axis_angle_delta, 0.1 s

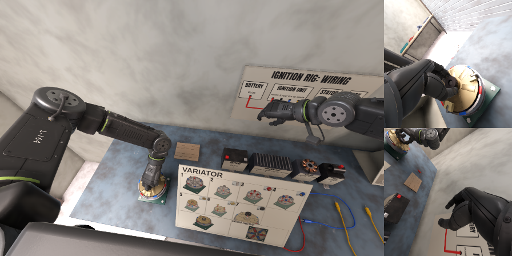R 511 -210 332, 38 0 -92, 32 94 13, 16, tips 13 19 104, 13 59 106, 5 36 62, -9 34 55, -18 33 50. L 328 200 100, 0 -1 -100, 95 -31 0, 22, tips 17 -24 104, 18 -61 106, 4 -57 105, -8 -34 51, -17 -33 46. Base. Camera 127 7 739, 62 8 -78, 12 -99 0

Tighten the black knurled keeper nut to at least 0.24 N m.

right position: 0.1 0.0 0.0; rotation: -0.98 0.06 0.20 0.1; gripper: 1.7; thumb: 0.0 0.0 0.0; index: 0.0 -0.1 0.0; little: 0.0 0.0 0.0
left position: 0.2 -0.1 0.0; rotation: 0.00 -0.01 -1.00 22.3; gripper: 0.7; thumb: -0.3 -2.9 -1.4; index: -0.1 2.4 -0.8; middle: 0.0 1.5 -0.7; ring: 0.0 0.0 -0.2; little: 0.0 0.0 -0.1
base: 0.0 0.0 0.0
